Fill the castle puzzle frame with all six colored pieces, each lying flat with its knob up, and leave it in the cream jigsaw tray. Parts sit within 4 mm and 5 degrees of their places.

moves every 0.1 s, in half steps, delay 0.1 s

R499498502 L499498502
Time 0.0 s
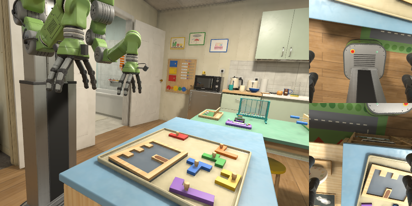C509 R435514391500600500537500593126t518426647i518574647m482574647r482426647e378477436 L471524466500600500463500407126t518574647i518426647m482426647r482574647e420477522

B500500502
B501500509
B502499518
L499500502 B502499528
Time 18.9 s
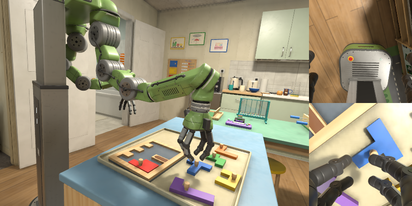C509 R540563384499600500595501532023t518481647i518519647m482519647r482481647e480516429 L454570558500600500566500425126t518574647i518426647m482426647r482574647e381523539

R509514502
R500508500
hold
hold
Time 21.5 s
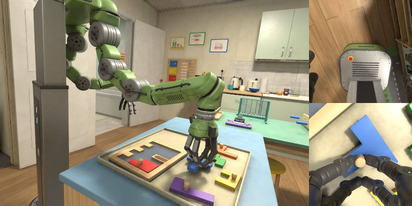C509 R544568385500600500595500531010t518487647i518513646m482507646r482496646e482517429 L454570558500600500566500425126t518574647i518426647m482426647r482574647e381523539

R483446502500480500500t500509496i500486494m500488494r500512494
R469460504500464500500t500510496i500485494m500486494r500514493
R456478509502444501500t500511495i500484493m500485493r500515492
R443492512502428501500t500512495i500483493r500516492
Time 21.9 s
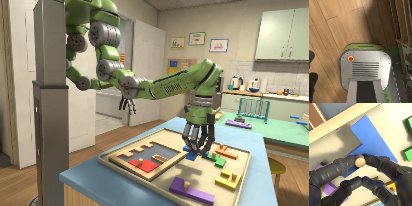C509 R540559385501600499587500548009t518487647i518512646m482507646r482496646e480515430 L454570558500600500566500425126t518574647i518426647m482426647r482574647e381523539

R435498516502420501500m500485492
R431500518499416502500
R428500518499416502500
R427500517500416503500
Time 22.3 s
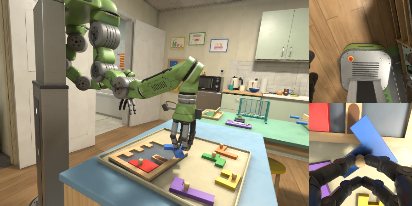C509 R527558389501600499547500589009t518487646i518512646m482507646r482496646e470516435 L454570558500600500566500425126t518574647i518426647m482426647r482574647e381523539

R428500518502418501500
R430502520502420501500
R441508515500434503500e456488532 Le500502500
R454516511500450503500
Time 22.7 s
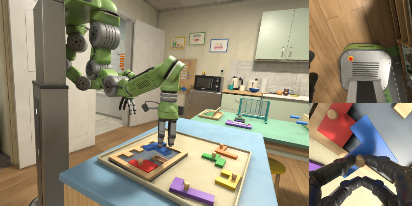C509 R513558392501600500491500600009t518487646i518512646m482507646r482496646e459516442 L454570558500600500566500425126t518574647i518426647m482426647r482574647e382523539

R472524507502472501500
R485530504500488500500
R494526501499496502500
R497520500
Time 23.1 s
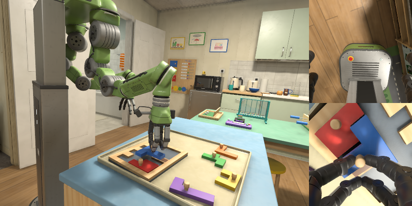C509 R508564394500600500473500596009t518487646i518512646m482507646r482496646e454516446 L454570558500600500566500425126t518574647i518426647m482426647r482574647e382524539

R497510500
hold
hold
hold
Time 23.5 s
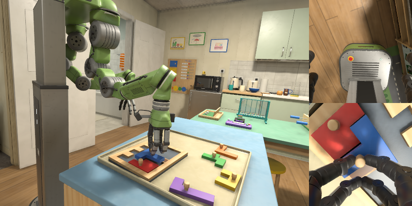C509 R508566394500600500473500596009t518487646i518512646m482507646r482496646e454518446 L454570558500600500566500425126t518574647i518426647m482426647r482574647e382524539

R496498502
R495498504501500498500
R495498504
R496500502
R497504500
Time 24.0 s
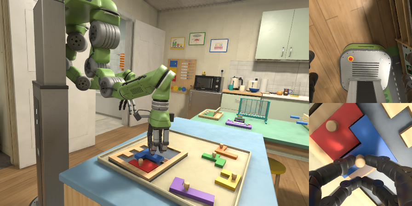C509 R507566394500600500473500596009t518487646i518512646m482507646r482496646e453518447 L454570558500600500566500425126t518574647i518426647m482426647r482574647e382524539

R497508500
R497508500
R497508500
R497508500
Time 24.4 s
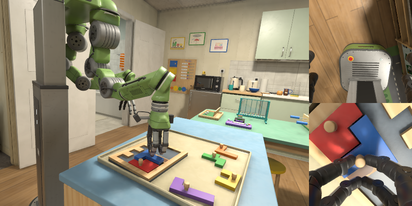C509 R507568394500600501473500596009t518487646i518512646m482507646r482496646e453519447 L454570558500600500566500425126t518574647i518426647m482426647r482574647e382524539

hold
R500500500
hold
R497500500
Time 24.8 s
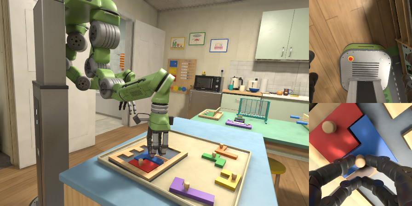C509 R507569394500600500473500596009t518487646i518512646m482507646r482496646e453519447 L454570558500600500566500425126t518574647i518426647m482426647r482574647e382524539

hold
hold
hold
R499502502
R499504502t500508497i500487494m500488495r500512494
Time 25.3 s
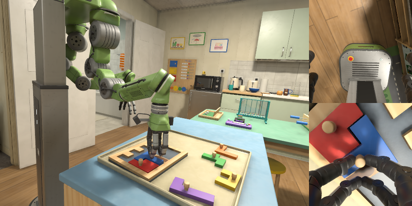C509 R507569394500600500473500596009t518487646i518512646m482507646r482496646e453519447 L454570558500600500566500425126t518574647i518426647m482426647r482574647e382524539

R498504499t500503499i500495498m500496498r500504498
R500502497498498499500t500499500i500501500m500501500r500499500
R500500497t500499500i500501500m500501500r500499500
R498498499t500498500i500502500m500502500r500498500
